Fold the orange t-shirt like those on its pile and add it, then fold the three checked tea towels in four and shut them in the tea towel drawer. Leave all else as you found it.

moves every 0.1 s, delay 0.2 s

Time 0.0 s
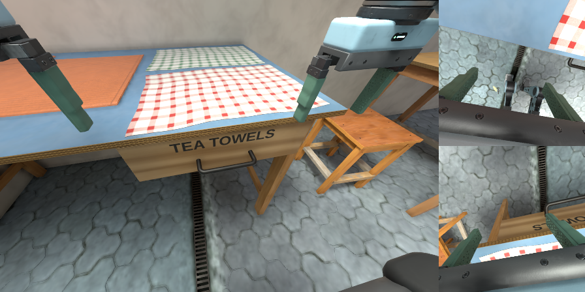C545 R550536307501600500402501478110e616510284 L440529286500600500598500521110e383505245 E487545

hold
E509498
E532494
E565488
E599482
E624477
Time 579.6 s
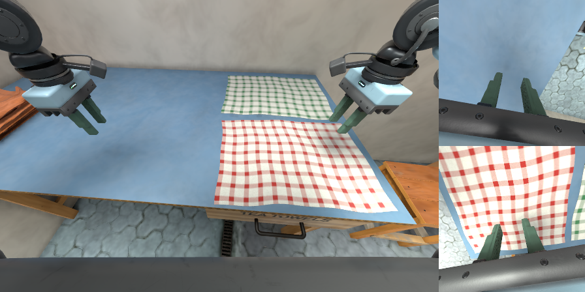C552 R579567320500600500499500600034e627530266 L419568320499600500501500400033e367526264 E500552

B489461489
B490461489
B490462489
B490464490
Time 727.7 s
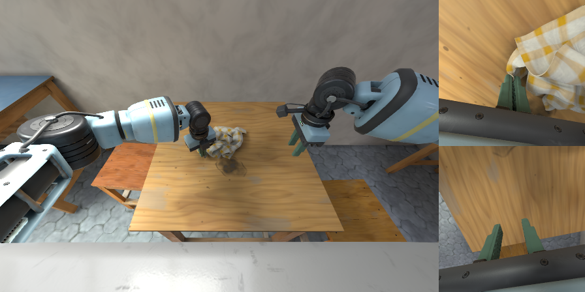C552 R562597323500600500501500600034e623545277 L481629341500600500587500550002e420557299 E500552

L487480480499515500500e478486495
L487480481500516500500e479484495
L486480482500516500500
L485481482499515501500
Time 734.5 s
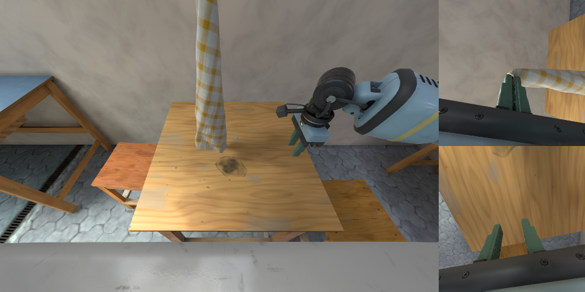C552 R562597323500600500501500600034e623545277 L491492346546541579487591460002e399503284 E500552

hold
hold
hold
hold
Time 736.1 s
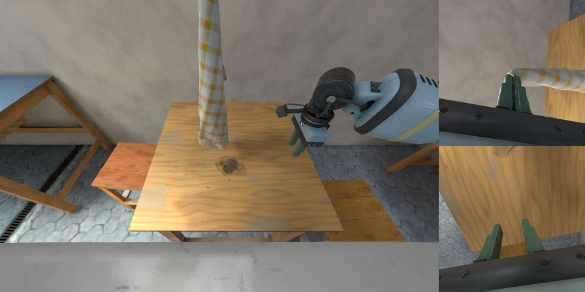C552 R562597323500600500501500600034e623545277 L491492346546541579487591460002e399503284 E500552

hold
hold
hold
hold
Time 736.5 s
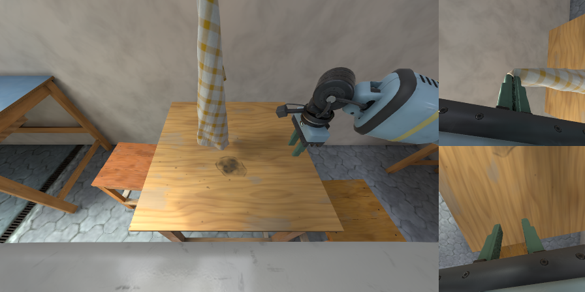C552 R562597323500600500501500600034e623545277 L491492346546541579487591460002e399503284 E500552

hold
hold
hold
hold
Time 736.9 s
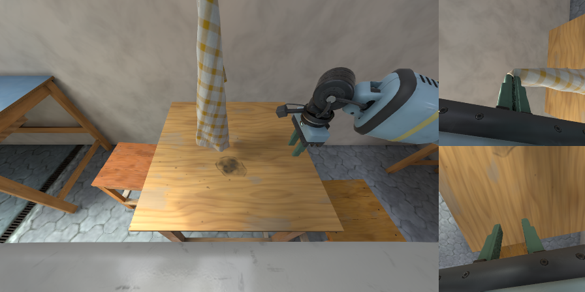C552 R562597323500600500501500600034e623545277 L491492346546541579487591460002e399503284 E500552

hold
hold
hold
hold
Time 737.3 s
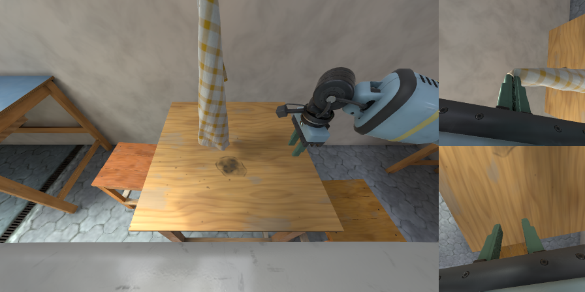C552 R562597323500600500501500600034e623545277 L491492346546541579487591460002e399503284 E500552

hold
hold
hold
hold
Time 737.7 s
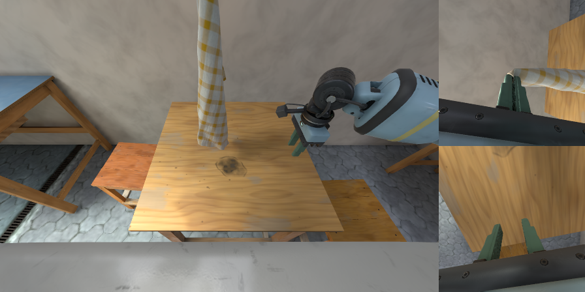C552 R562597323500600500501500600034e623545277 L491492346546541579487591460002e399503284 E500552

hold
hold
hold
hold
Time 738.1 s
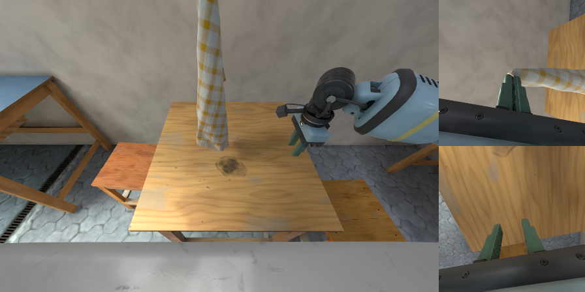C552 R562597323500600500501500600034e623545277 L491492346546541579487591460002e399503284 E500552

hold
hold
hold
hold
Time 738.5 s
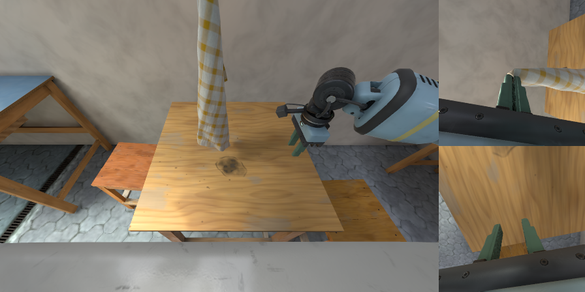C552 R562597323500600500501500600034e623545277 L491492346546541579487591460002e399503284 E500552

hold
hold
hold
hold
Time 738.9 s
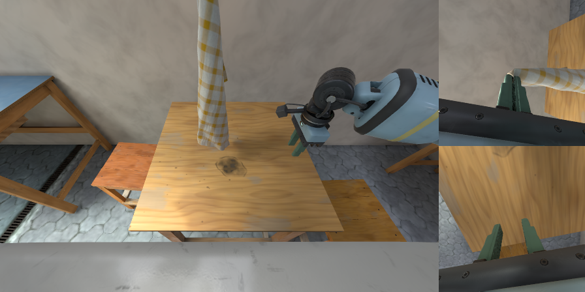C552 R562597323500600500501500600034e623545277 L491492346546541579487591460002e399503284 E500552

hold
hold
hold
R500497500500500503500 L499500499500503500500
R500493500500500506503 L499500499500506500500
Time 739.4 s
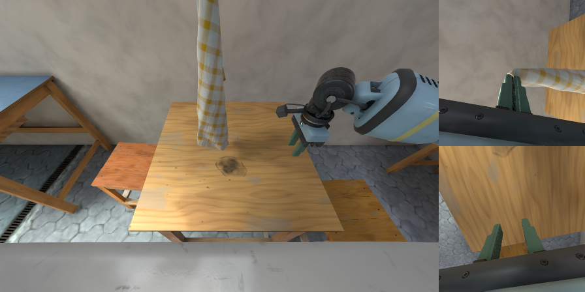C552 R562597323500600500501500600034e623545277 L491492346546541579487591460002e399503284 E500552

R500489500500501508500 L499500498500509500500
R500486501500501510500 L499500497500512500500
R500485501500501512500 L498500497500513500500
R499485501501500512503 L498500497500513500500
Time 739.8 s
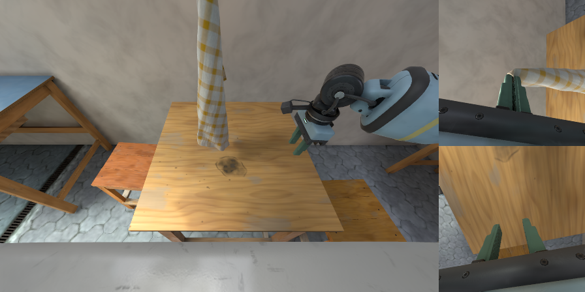C552 R562594323493600500501500600037e625545274 L491492345552541575484591462002e397505284 E500552

R499485501501500512500 L499500497500513500500
R498485501500501511500 L499500497500512500500
R498485501500501511500 L499500497500512500500
R498484502500501512504 L499501497500513500500
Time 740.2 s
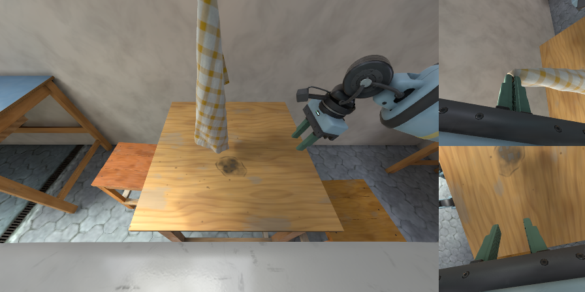C552 R562588324476597501502499600040e629545269 L490492344566541563477591465002e394510284 E500552

R498484502500501512500 L499500497500513500500
R498484502500501512500 L499500497500513500500
R498484501500500511500 L499501496500512500500
R498484502500500511500 L499501496499512500500e503505504
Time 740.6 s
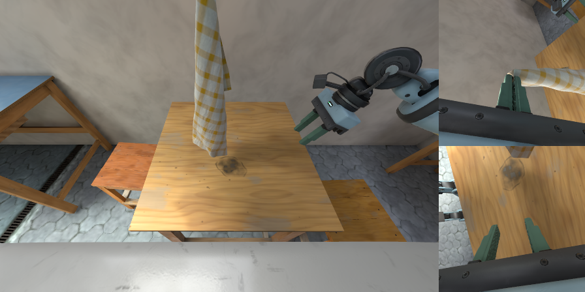C552 R561581324460591502504500600044e632545266 L489492343576541550471591470002e393515286 E500552

R497484502500500512500 L499500497499513500500
R497484502501500512503 L500500497500513499500
R496484502501500512500 L500501497500512500500
R495484503500500511500 L499500497500512500500
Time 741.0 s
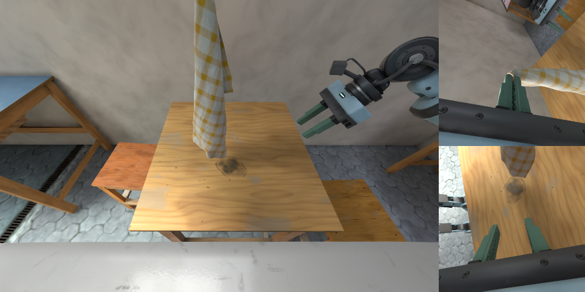C552 R560574325445583502504500600044e633545263 L489492341584541535465591476002e394518288 E500552

R495483503500500511500 L499500497500513500500
R494483503500500512500e502499497 L499501497500513500500
R493483503501501512500 L499501496500512500500
R493483504501501512503 L499500496500512500500
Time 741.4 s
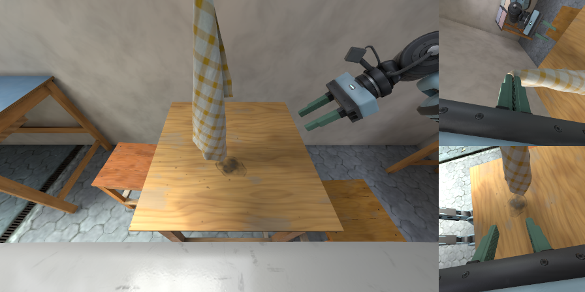C552 R558567326431573503504500600047e634546261 L488492340589541518462591483002e398521291 E500552

R492483504500500511500 L499499496500513500500
R492483504500500511500 L499500497500513500500
R491483504500500512500 L499501498500512500500
R492483504501500512500 L499500497499512500500e514496504
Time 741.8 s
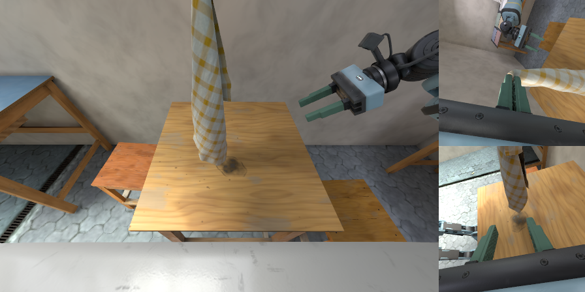C552 R555560328420560504505500600050e634547261 L488492338591541501459591491002e403522294 E500552

R493487503501500509500 L499500497499510500500
R495491502500500506500 L499500498500507500500
R497495501 L500500499
R499498501500500501500
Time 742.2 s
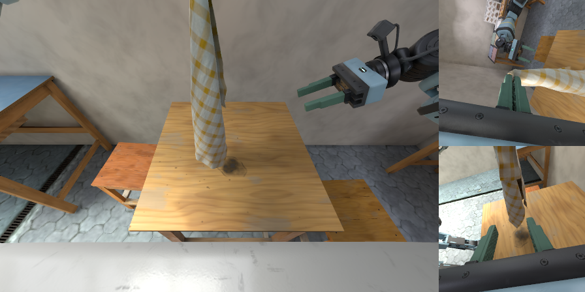C552 R551553329411546504504500600050e634548262 L487492337590541485459591497002e409521296 E500552

hold
hold
hold
hold
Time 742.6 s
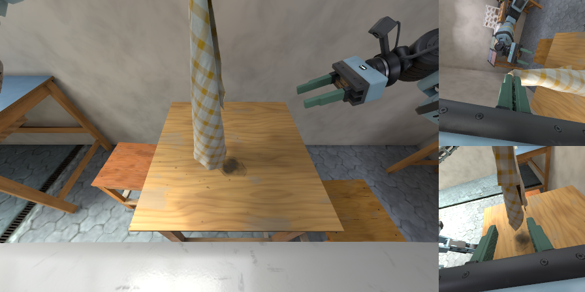C552 R551552330410544504504500600050e634549262 L487492337590541483458591498002e410521296 E500552

hold
R499500499 L499500500
hold
hold
